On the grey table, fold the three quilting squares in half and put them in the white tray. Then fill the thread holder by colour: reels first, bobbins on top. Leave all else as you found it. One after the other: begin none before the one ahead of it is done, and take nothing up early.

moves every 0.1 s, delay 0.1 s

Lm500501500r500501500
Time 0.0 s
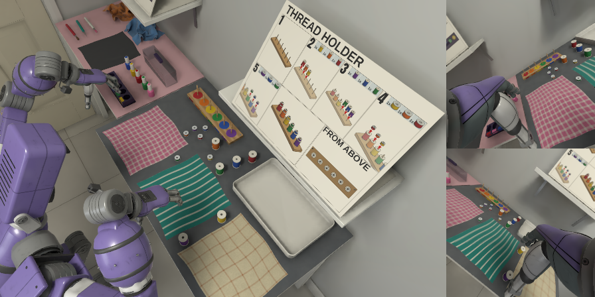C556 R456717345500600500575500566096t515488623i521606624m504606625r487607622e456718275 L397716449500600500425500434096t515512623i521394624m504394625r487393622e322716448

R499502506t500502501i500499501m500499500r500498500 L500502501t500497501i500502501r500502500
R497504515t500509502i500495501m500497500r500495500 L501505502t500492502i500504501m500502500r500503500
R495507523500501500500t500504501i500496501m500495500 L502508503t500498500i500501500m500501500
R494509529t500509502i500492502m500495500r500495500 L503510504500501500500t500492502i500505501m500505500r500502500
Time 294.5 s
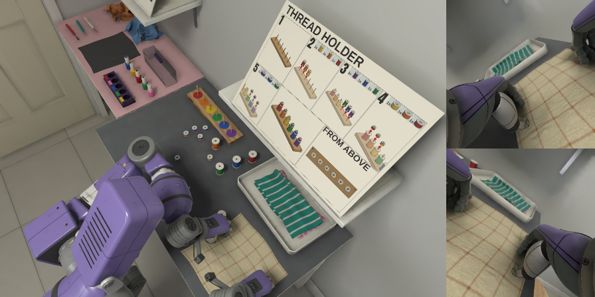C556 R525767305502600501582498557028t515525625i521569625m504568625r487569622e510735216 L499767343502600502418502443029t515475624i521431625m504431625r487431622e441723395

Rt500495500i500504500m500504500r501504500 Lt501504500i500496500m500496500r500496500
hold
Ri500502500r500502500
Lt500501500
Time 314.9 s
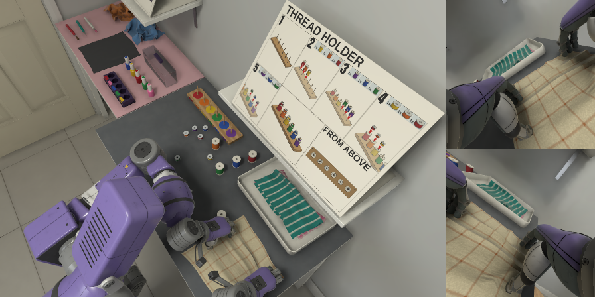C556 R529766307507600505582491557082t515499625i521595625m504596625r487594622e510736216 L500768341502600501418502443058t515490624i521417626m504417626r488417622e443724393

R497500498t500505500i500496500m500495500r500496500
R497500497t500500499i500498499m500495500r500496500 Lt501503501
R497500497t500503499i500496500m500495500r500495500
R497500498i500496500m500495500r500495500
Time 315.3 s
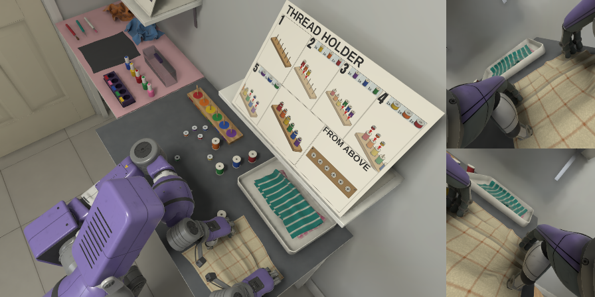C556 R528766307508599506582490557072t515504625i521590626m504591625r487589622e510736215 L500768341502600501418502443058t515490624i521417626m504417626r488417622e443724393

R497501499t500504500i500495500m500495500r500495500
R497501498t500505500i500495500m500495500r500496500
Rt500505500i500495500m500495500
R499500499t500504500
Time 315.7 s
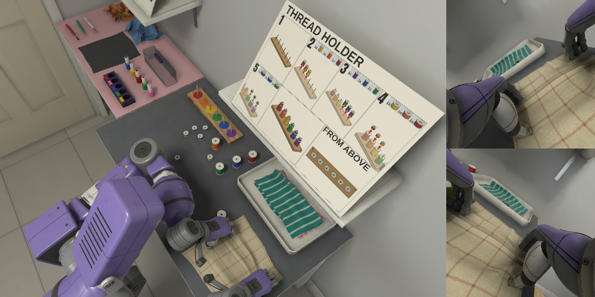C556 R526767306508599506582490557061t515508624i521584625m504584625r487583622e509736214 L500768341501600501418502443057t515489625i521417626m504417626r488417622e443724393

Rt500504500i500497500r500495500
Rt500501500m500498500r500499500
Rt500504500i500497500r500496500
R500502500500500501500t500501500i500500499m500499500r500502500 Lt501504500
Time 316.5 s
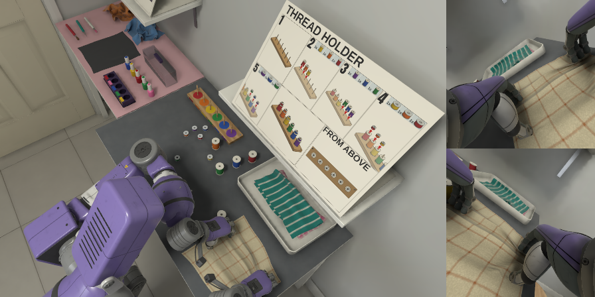C556 R526767305504600503582495557051t515515624i521580625m504580626r487581622e509736215 L500768341502600501418502443057t515489625i521417626m504417626r488417622e443724393

R500503500t499499500
hold
Rt500498500
hold
L500501500500500499500
Rt500498501i500499500
L500501500501500499500t500503501
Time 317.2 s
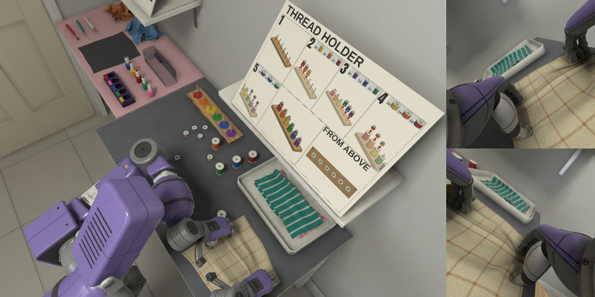C556 R526768305503600502582496557051t515514624i521580625m504580626r487581622e510736216 L500768341502600501418502443058t515490624i521417626m504417626r488417622e443724393

Rt500499501r500498500 Lt500500501r500501500
Ri500499500m500499500r500499500 L500502500501500499500i500501500m500501500
R501503500t500501500i500498500m500498500r500498500 Lt500498500i500502500m500502500r500501500
Rt500505499i500497499r500495500 L501503501t500496500r500505500
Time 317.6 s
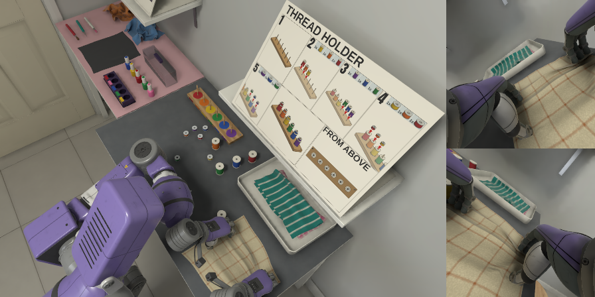C556 R526767305503600502582496557050t515515625i521580625m504580626r487579622e510736216 L500768341503600502418504443057t515490625i521417626m504417626r488417622e443724393

R501503501t500511498i500494499m500497499r500494500 L502503502t501490499i500505499m500503499
R502503501t501519497i500491499m500495499 Lt501483498i500508499m500505499r500505500
R503503502t501521496i500491499m500494499r500497500 L503502503t501482498i500508499
R503502502t501517497i500492499m500494499r500496500 L503502503t501481497i500508499m500506499r500504500
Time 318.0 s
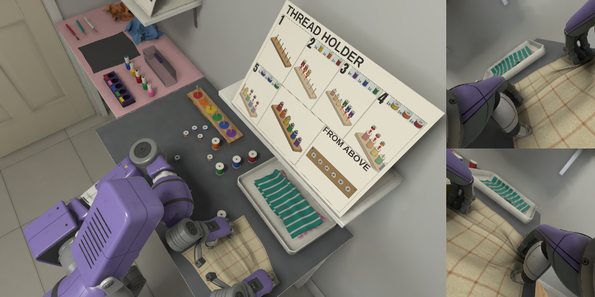C556 R526768305503600502582496557038t515521624i521573625m504576625r487574622e510736216 L500768341503600502418504443048t515485624i521423625m504421625r488422622e443724393

R502501501t500507499m500495500r500495500 L503502502t501487497i500507499m500506499r500506500
R502501501t500499501i500498500r500494500 L503501502t500492499m500506500r500506500
R502501501t500496502i500500501 Lt500499500i500503500r500506500
R502501501t500494502i500502501r500499500 L502500501t499512503i500495501m500499501r500498500
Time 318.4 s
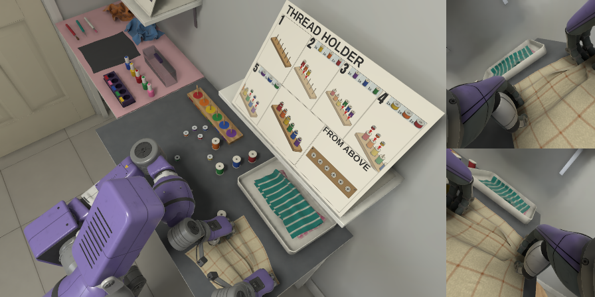C556 R527768306504600502582496557017t516536621i521565624m504570624r487568622e510736216 L501768342503600502418504443021t516467621i521432624m504428624r488429622e443724393

R502501501t499493502i500502501m500500501r500502500 L502500501t499510503i500497502m500500501r500499500
R502501501t499491502i500503501r500503500 L502501502t499509502
R501501501t499493502i500501501m500499501r500501500 L502501501t499504501m500502500r500503500
R501502501t499493501 L502502501t500501501i500502500m500501500r500506500
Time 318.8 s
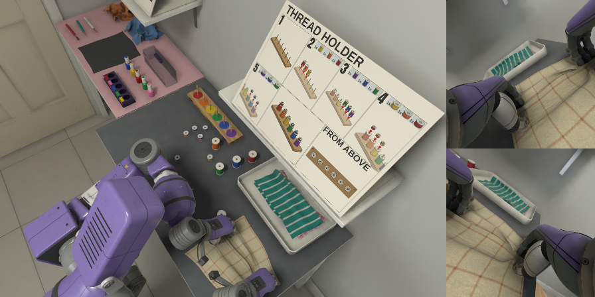C556 R528768307504600503582496557021t516532623i521567625m504569625r487568622e511736217 L502768343504600503418504443028t516473623i521429626m504429625r488429622e443724393

R501502501t499495501i500498500m500497500r500498500 L502502501t500495500i500504499m500501500
R501502501500500499500t499500500m500499499r500494500 Lt501488498i500507498m500503499
R502502501t500506499i500496499m500498499 L502503502t501487497i500507498m500504499r500502500
Rt501512497i500493498m500497499 L502502502501500499500t501484495i500508498m500505498
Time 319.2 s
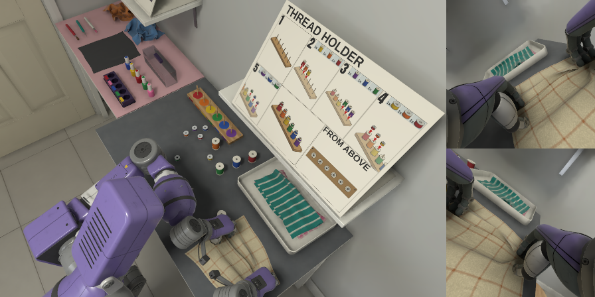C556 R528768307504600503582495557021t516530623i521566625m504567625r487566622e511736217 L502768343503600502418504443024t515471624i521434625m504431625r488434622e443724393

Rt501514496i500493498m500497499 Lt501488496i500506499m500504499r500502500
Rt501511497m500497499r500499500 L501500500t500496499i500502500m500502500r500502500
Rt500503500r500498500 Lt500502502m500501501r500503500
Rt499496502i500501501m500499501 Lt499505503i500498501
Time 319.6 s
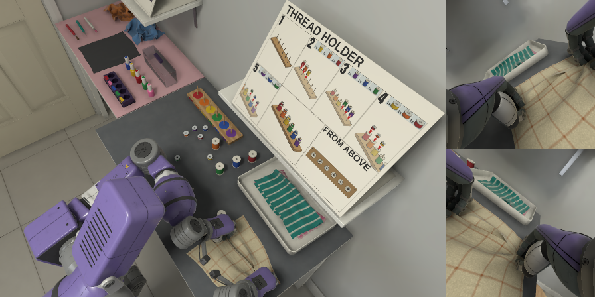C556 R529768307504600502582495557004t517542620i521559623m504564624r488562622e511736217 L503768344504600503418505443003t517456620i521441623m504436624r488437622e443724393

Rt499494502i500502501m500500501r500498500 Lt499505502
Rt499495502r500498500 Lt499505501i500498501
R501501500t500496502 Lt499508502i500497501m500499501r500497500
Rt500496502i500502501 Lt499510502i500496501r500496500
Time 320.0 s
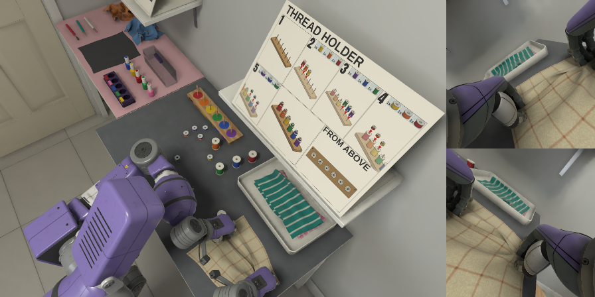C556 R529768307505600503582495557009t516538622i521560624m504563624r488560622e511736217 L503768344504600503418505443009t516462622i521439624m504436624r488439622e443724393

Rr500499500 Lt500509502m500499501
Rt499496501 Lt500509502
Rr500499500 L500502500t500508502
L500502500t500509502
Rt499496501
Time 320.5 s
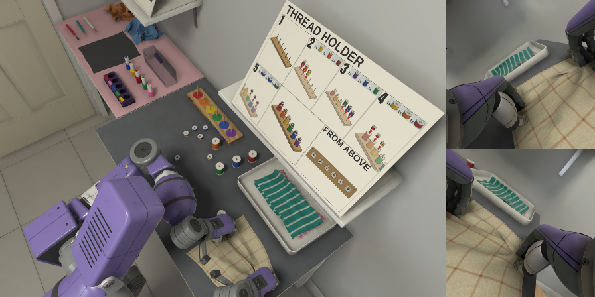C556 R529768307505600503582495557010t516537623i521562625m504563625r488558622e511736217 L503768344504600503418505443018t515468624i521435625m504435626r488435622e443724393

Rt499495501 Li500501500
L500501500499500502500
L500500500498500503500t500508501
L501499500498500503500m500501500
L501498501498500502500t499505501i500499501m500499500r500499500
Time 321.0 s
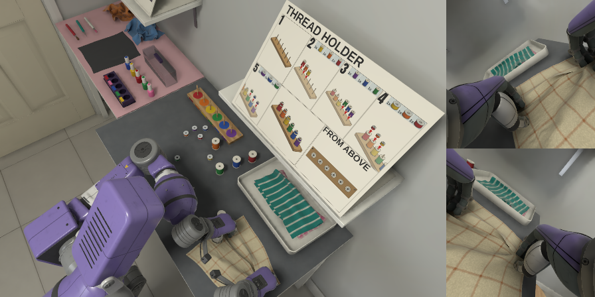C556 R529768307505600503582495557011t516537623i521562625m504563625r488558622e511736218 L503768344502600502418503443023t515474625i521436625m504435626r488435622e443724393

L500498500499500501500t500498500i500499500m500499500
Lt500498499i500496500m500497500r500497500
L498499498m500497500
L497499498
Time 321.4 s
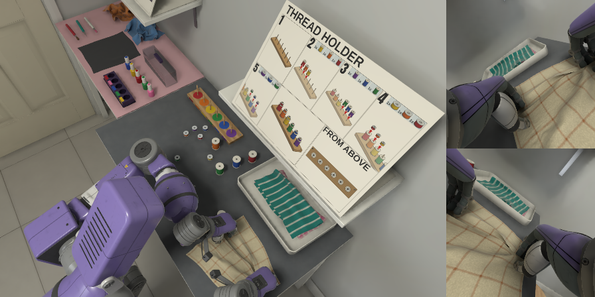C556 R529768307505600503582495557011t516537623i521562625m504563625r488558622e511736218 L503767344500600500418500443026t515475625i521435625m504434626r488433622e442724394

L497500498t500504500i500495500m500495500r500495499
L497500498t500502500i500497500m500497500r500497499
L497500498t500506500i500494500m500494500r500493500
L497500497t500502500i500498500m500498500r500498500
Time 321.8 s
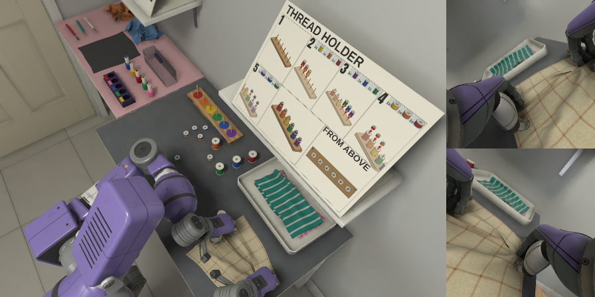C556 R529768307505600503582495557011t516537623i521562625m504563625r488558622e511736218 L502767343500600500418500443033t515477624i521429625m504429626r488429621e442724393

L498500498t500505500i500496500m500496500r500495500
L499500499501500499500r500497500
L499501500
L499502499501500499500e499496500
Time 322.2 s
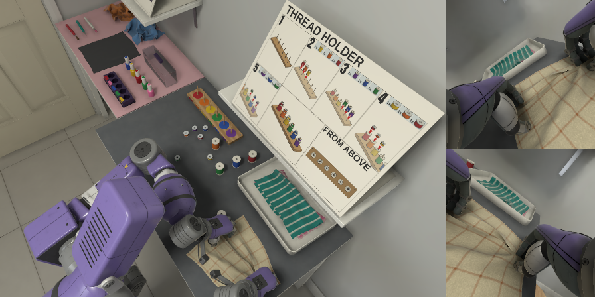C556 R529768307505600503582495557011t516537623i521562625m504563625r488558622e511736218 L501767342501600500418501443042t515482624i521425626m504425626r488424621e443724393

L500503500501500498500
L500502500502500497500
L500503500
L500502499501500499500
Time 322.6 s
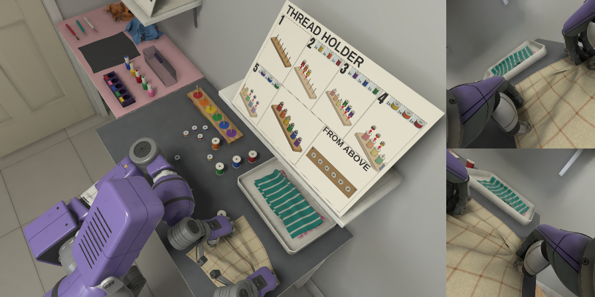C556 R529768307505600503582495557011t516537623i521562625m504563625r488558622e511736217 L501768342504600502418505443044t515483624i521424626m504424626r488423622e442723393

L500503500
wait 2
Lt500499501i500501500m500501500r500502500
L501503501501500499500
L502503501t500497500i500503500m500503500r500502500
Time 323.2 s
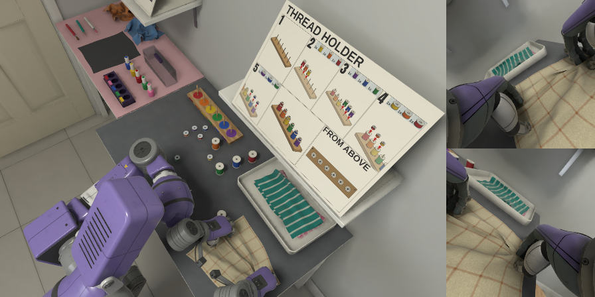C556 R529768307505600503582495557011t516537623i521562625m504563625r488558622e511736217 L501768342505600503418506443043t515482624i521424626m504424626r488423622e442723393

Lt501495499m500502499r500506500
L502504502t501489498i500505499m500503499r500506500
L503504503t502482497i500507499m500504499r500505500
L504503503501500499500i500507498
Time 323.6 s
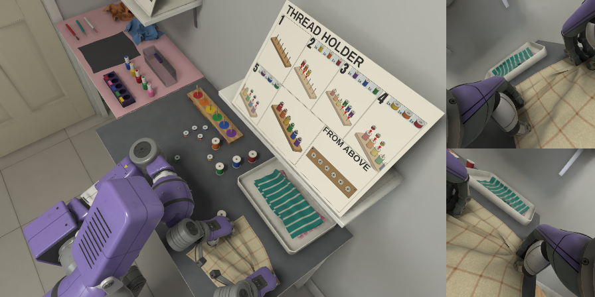C556 R529768307505600503582495557011t516537623i521562625m504563625r488558622e511736217 L501767342505600504418506443040t515482624i521428625m504427625r488429622e442723393

L504502502t501484496i500507498m500505499r500502500
L503501502501500499500t500491498i500505499m500505499r500504500
L502501502t500492498i500506499m500505499r500504500
L502501502t500497500i500504500m500503500r500504500
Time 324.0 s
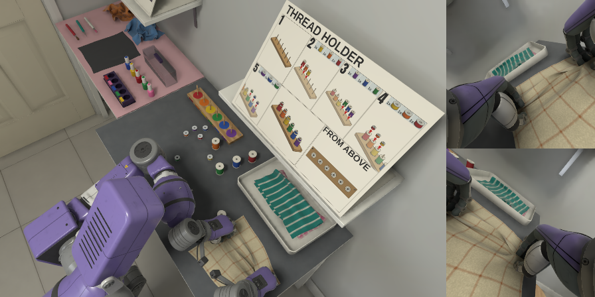C556 R529768307505600503582495557011t516537623i521562625m504563625r488558622e511736217 L503768343506600505418508443013t516463620i521437623m504433624r488433622e443724393

L502500501500500499500t499510504i500497502m500501501r500501500
L502500501t499509503i500494502m500498501r500502500
Lt500500501i500500501m500501500r500503500
Lt500496499i500504499
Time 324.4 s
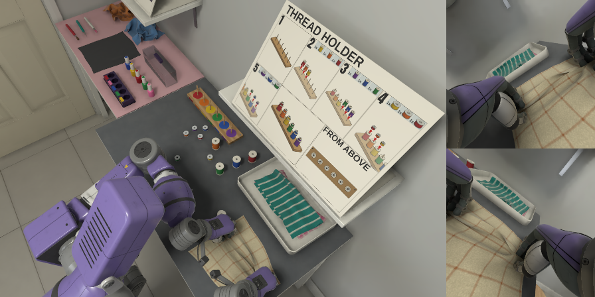C556 R529768307505600503582495557011t516537623i521562625m504563625r488558622e511736217 L503768344507600505418509443014t516464622i521436625m504435624r488436622e442724393

L500501500t500494499i500505499
Lt500496499m500502500r500501500
Lt499511503i500496501m500500501r500496500
Lt499511503r500496500
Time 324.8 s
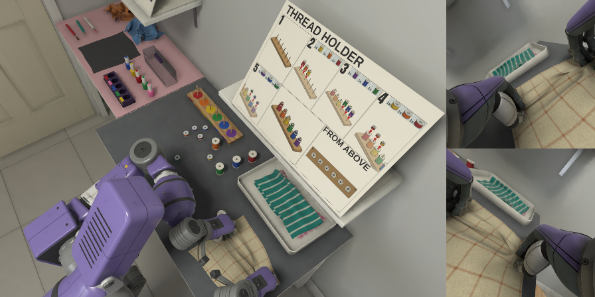C556 R529768307505600503582495557011t516537623i521562625m504563625r488558622e511736217 L503768344507600505418508443006t516460621i521441624m504437624r488439622e442724393

Lt499511503
Lt500510502
Rt499497501m500499500 Lt500503501i500501500m500502500r500503500
R500502500t500502500i500497499m500498500 L501502500500500501500t500499501i500503500m500505500r500505500
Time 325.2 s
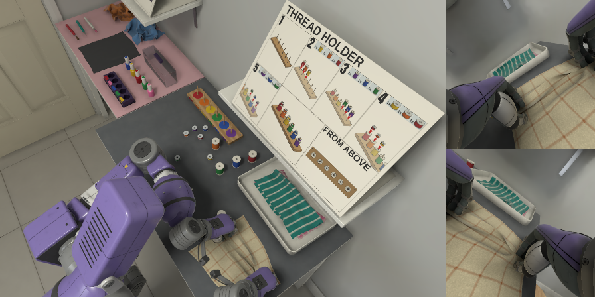C556 R529768307505600503582495557011t516537623i521562625m504563625r488558622e511736217 L504768344507600505418509443015t515466623i521436625m504436625r488435622e442724393

R501502501t500506499i500495499m500497500 L501502501499500502500t500499501r500505500
R502502501t500506498 L502503501499500502500t500498501i500503501m500505500r500505500
R503502502t500507498i500497499m500498499r500499500 L503503502t500497500i500503500m500505500r500505500
Ri500497499m500498499r500498500 L503503502500500501500t500496500i500505500m500505500r500505500
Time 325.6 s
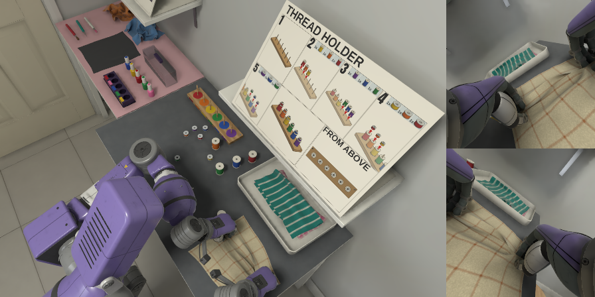C556 R529768308505600503582495557004t516540622i521558624m504561625r488558622e511736218 L504768344506600504418507443010t515466624i521439625m504441625r488441622e442724393

R502501501 Lt500494500i500505500m500505500r500505500
R502501501m500499500 L502504502t500493499i500505500m500505500r500505500
L502504502t500492499i500505500m500505500r500505500
Lt500491499i500506500m500505500r500505500
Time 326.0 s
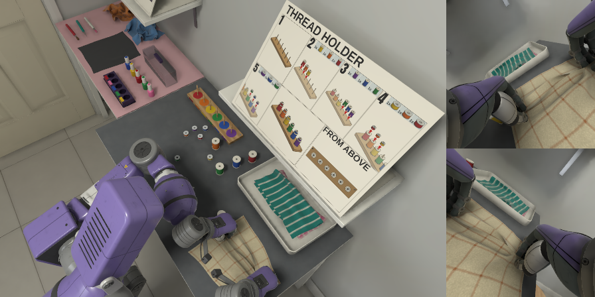C556 R530768308505600503582495557002t516541622i521557624m504559624r488556622e512736218 L504767344505600503418506443002t515464625i521445626m504449625r488448622e442724393

Rt500504499m500499500 Lt500491499i500505499r500504500
Lt500490498i500506498m500504499
Lt500492498i500504499
Rt500505499r500499500 Lt501487496i500506498m501505497
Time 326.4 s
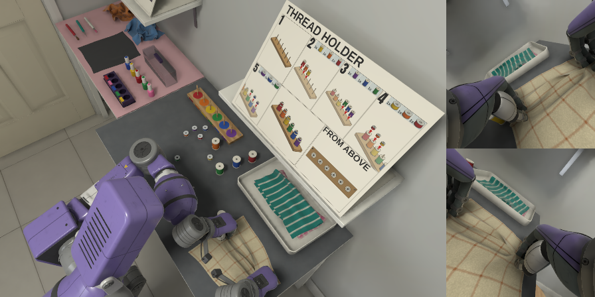C556 R530768308505600503582495557002t516541622i521557624m504559624r488556622e512736218 L505767344505600503418506443000t515463626i521448626m503450627r488453622e442724393

Rm500499500 Lt501483494i499509497m501506497
R501501501i500497499 L501504501t501481494
Rm500499500 L501503501
R501499501t501505498i500496499m500499500r500499500 L501502501
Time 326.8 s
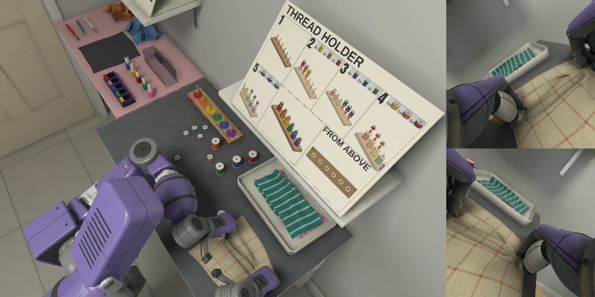C556 R530768308504600502582495557001t516541623i521557624m504558624r488555622e512736218 L505767345505600503418506443000t515463626i521450626m504450626r488453622e442724393

R501498501 L501501501
R501497501m500499500 L501499501
R500497500 L500498501
R500496500 L500496500499500500500
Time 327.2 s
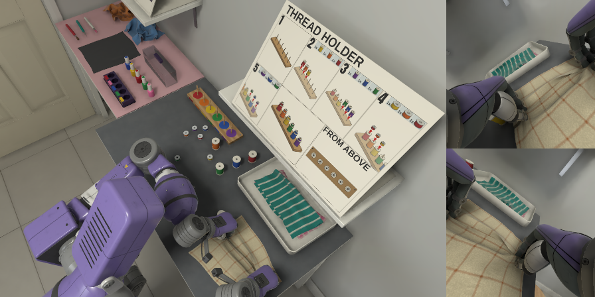C556 R530767308504600503582495557000t516542622i521556624m504558624r488554622e512736219 L505767345505600504418506443000t515462626i521449626m504452626r488453622e442724393

R500495500 L500495500
R500494500 L500494500500500500500
R500493500 L500494499
R500493500 L500493499
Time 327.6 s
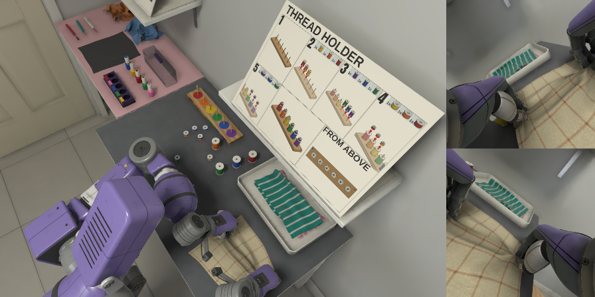C556 R530765308504600503582495557000t516542622i521556624m504558624r488554622e512735219 L505765345505600503418505443000t515462626i521449626m504452626r488453622e442723394

R499493500 L500492499
R499492500 L500492500
R499492500 L500492499
R500492500 L500492499
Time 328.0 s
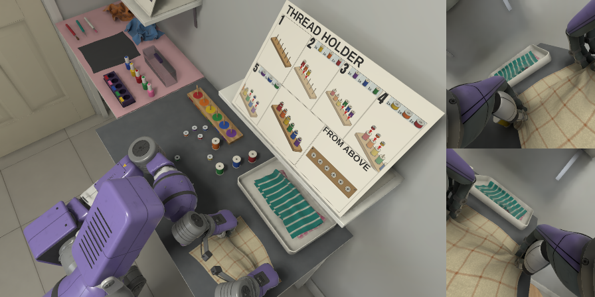C556 R530762308504600503582495557000t516542622i521556624m504558624r488554622e513734219 L505762345504600503418505443000t515462626i521449626m504452626r488453622e442721393

R500492500 L500492499
R500493500 L500493500
R499494500 L500494500
R499496500 L500496500
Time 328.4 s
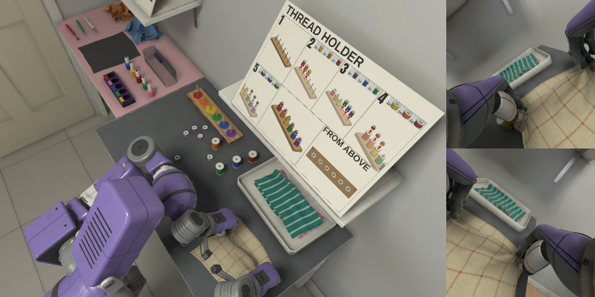C556 R530759308504600503582495557000t516542622i521556624m504558624r488554622e513733220 L505758344505600503418505443000t515462626i521449626m504452626r488453622e442720392

R500497500 L500497500
R500498500 L500498500e499495499
hold
R500500500
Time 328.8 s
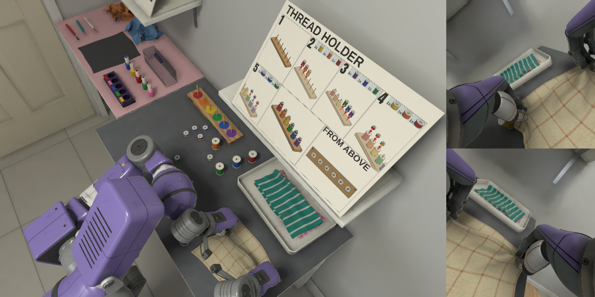C556 R529757308504600503582495557000t516542622i521556624m504558624r488554622e513733220 L505757344504600503418505443000t515462626i521449626m504452626r488453622e442719392

hold
hold
R500499500 L499498499
R499497500 L499497499
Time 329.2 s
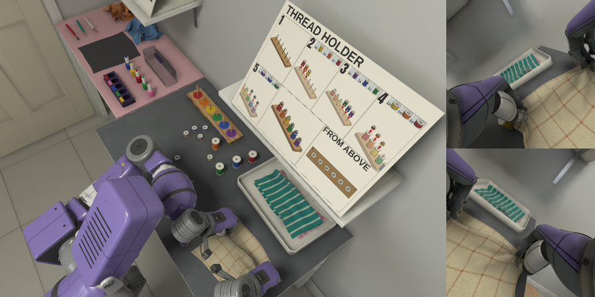C556 R530757308504600503582495557000t516542622i521556624m504558624r488554622e513733220 L505757344504600503418505443000t515462626i521449626m504452626r488453622e442718392

R499496500 L499496499
R499497500 L499495500
R500498499 L499496500
R500498499 L499497500
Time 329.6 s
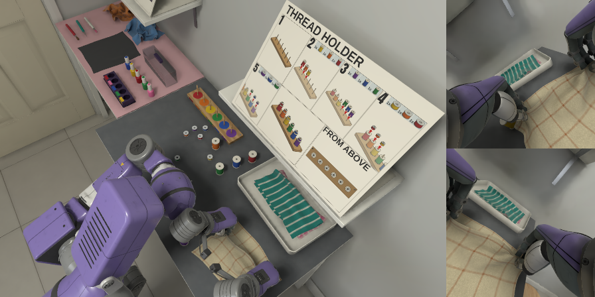C556 R529756308505600503582495557000t516542622i521556624m504558624r488554622e513732221 L504755344505600503418505443000t515462626i521449626m504452626r488453622e441717392

R499499499
hold
R499501500 L500501500
R500502500 L500502499
